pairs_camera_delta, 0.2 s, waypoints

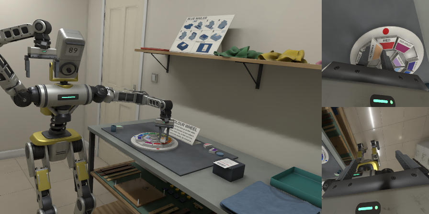R -536 -146 1178, -9 97 21, -76 7 -65, 110. L 16 193 1623, -9 97 20, -98 -12 14, 32. Base. Camera 598, 9 -97 -20

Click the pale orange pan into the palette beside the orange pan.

R: position x=+0 y=+0 z=+0 | L: position x=-2 y=-10 z=+51 rotation rx=-0.7 ry=+7.8 rz=+1.6 grip=-32 | base forward=+0 left=+0 turn_left=+0.0
